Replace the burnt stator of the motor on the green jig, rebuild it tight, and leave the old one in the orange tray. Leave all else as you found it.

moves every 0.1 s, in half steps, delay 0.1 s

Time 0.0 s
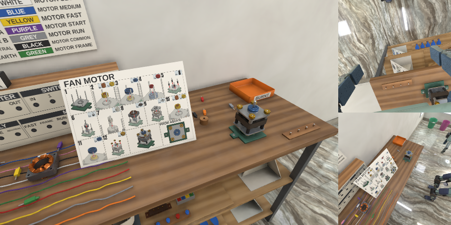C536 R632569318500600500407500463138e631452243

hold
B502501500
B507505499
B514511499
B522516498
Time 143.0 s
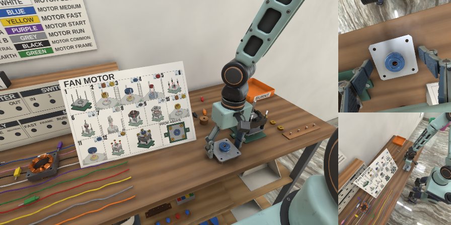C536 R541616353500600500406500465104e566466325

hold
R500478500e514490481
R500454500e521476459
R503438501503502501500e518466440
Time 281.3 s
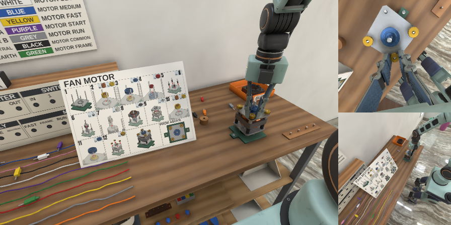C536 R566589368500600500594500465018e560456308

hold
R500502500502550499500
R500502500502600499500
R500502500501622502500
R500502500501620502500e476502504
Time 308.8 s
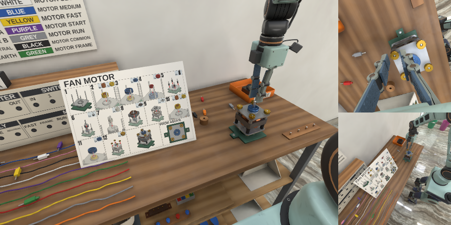C536 R575586389501600500541500409026e559462320

R500518500498382501500
R502520499500396500483
R500514500500438500500
R500504500500480500500
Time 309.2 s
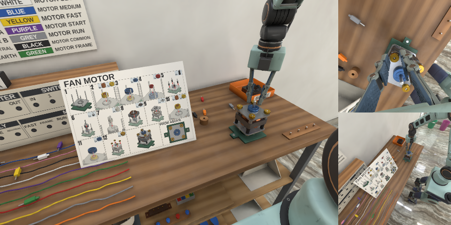C536 R575589389501600500590500457021e564463321

R500500500500498500500
hold
hold
hold
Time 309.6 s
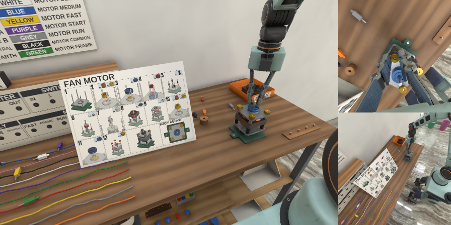C536 R575589389501600500592500460018e564464321

hold
R502500499500550500500
R502500499500600500500e469500504
R499500498500618500500
R499500498500620500500
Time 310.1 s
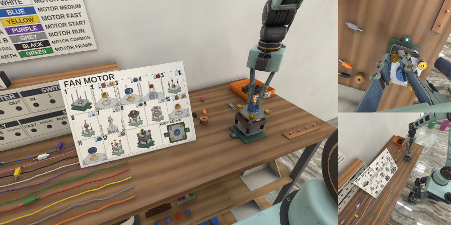C536 R575589389500600500572500431018e562464322

R500500500500618500500
R500500500502618499500
R500500500502620499500
R500500500502618499500e464504507
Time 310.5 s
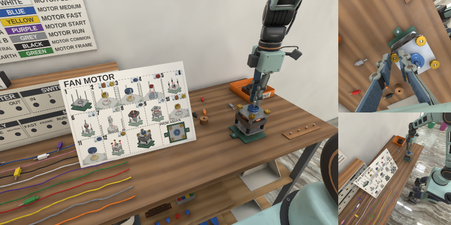C536 R575589389501600500489500401018e555464323

R500500500503616501500
R500500500502616499500
R499500503500618500500
R501500502500620500500e461512510
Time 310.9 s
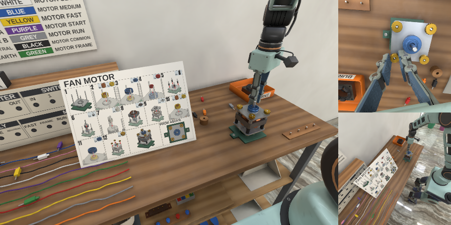C536 R575589388500600500416501446018e548465324

R501500502500620500500
R501500502502620499500
R501500502502620499500
R501500502502620499500
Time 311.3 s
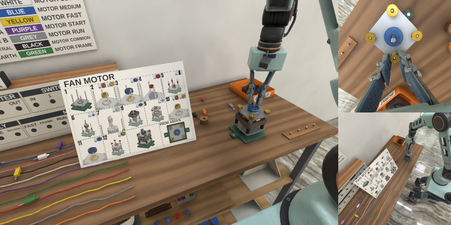C536 R575589388501600500410500543018e538469326

R501500502500618500500e456522510
R503500501501618502500
R503500501502620499500
R503500501502618499500
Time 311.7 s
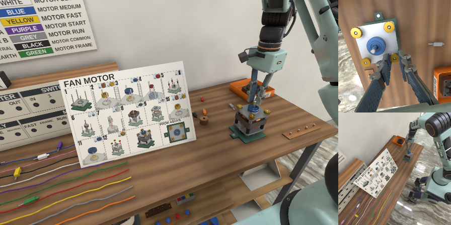C536 R575589389500600500467500594018e532472328

R503500501502620499500e453532512
R503500501502618499500
R502500499499618498500
R502500499499618498500
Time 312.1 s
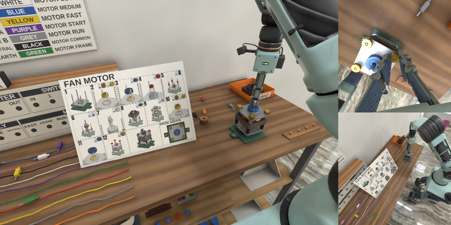C536 R575589389500600501553500585018e523478331

R502500499500616500500
R502500499500606500514e465538512
R502500499500564500507
R500502500499524498500
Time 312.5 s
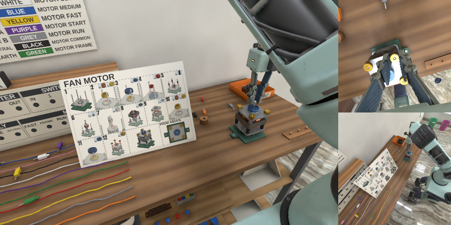C536 R575589389500600501599500517021e515486333

hold
R500498500500500500500
R500482500
R499470498500492500500
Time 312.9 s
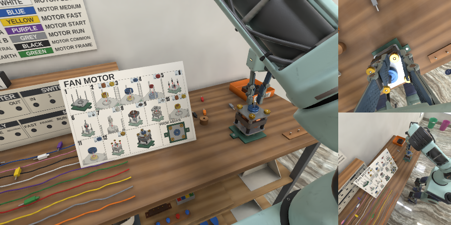C536 R575589389501600500600499506025e514486333

R499478498500450500500
R500492500500404500500
R501500502500384500500
R501500502499380498500e535468488
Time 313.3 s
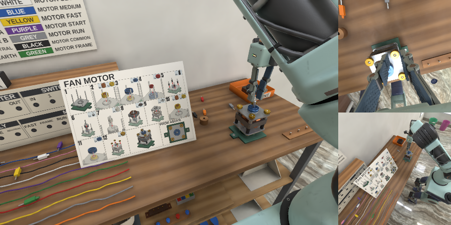C536 R575585389500600501591499541025e517481330

R500500500499380498500
R500500500500380500500
R502500499500380500500
R500500500500380500500e538476489
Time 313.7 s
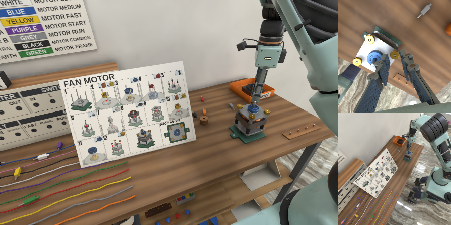C536 R576585389501600501514499599025e529472327

R498500501500380500500
R500498500499380498500
R502498499499384498500
R500500500500380500500
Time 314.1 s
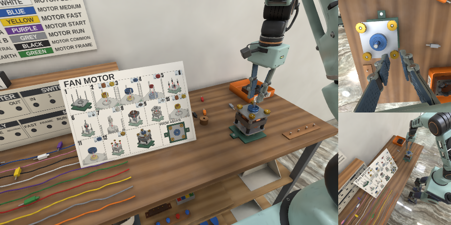C536 R575585389501600500439500579025e535469325

R500500500498382501500
R500500500500382500500e530490494
R498500501500380500500
R497500499499384498500
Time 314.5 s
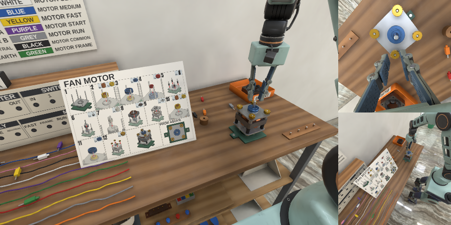C536 R576585389500600501400500501025e543465323

R502500499499382498500
R500500500500382500500
R500500500500382500500
R500500500500382500500
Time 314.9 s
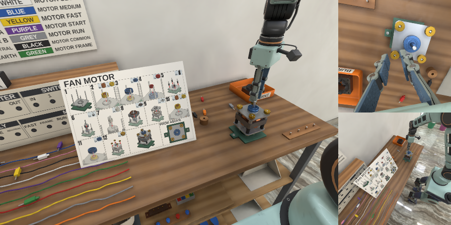C536 R575585389501600501437501422025e550463322

R500500500500384500500
R500500500499380498500
R500506500499380498500e522500500
R500512500500384500500
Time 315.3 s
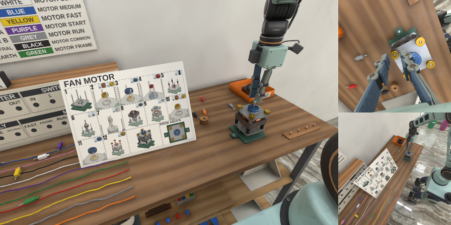C536 R575585389501600500522500402025e557462320

R502518499498386501500
R502522499500396500484
R501516502500436500500
R500504500500478500500
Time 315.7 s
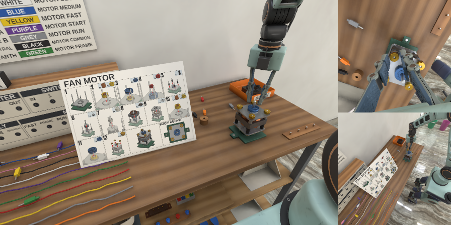C536 R575589389501600500587500452025e563463321

hold
hold
hold
hold
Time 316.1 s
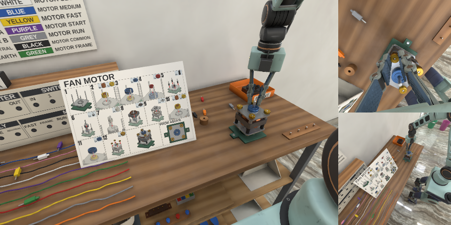C536 R575590389501600500592500461018e563464322

hold
R500500500500550500500
R500500500500600500500
R500500500500620500500
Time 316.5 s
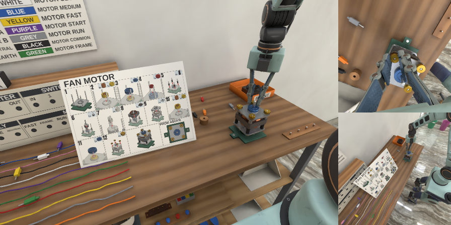C536 R575590389501600500579500439017e562464322

R500500500500618500500
R500500500500618500500
R500500500502618499500
R500498500502620499500
